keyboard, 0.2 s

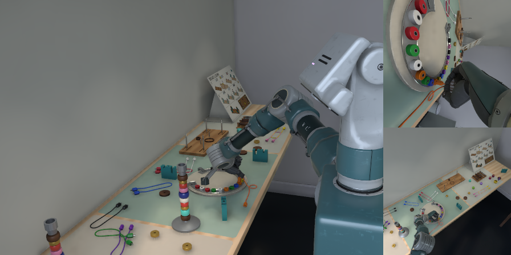R 154 653 1346, 70 68 24, -32 0 95, 0, tips 17 40 106, 19 50 108, 7 46 62, -10 44 56, -22 42 51. Base. Camera 699, -2 32 95, 100 6 0

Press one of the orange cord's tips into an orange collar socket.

> f1 thumb -2 -15 11 index -4 15 13 middle 0 -1 4 ring 0 -2 4 little 1 -2 3
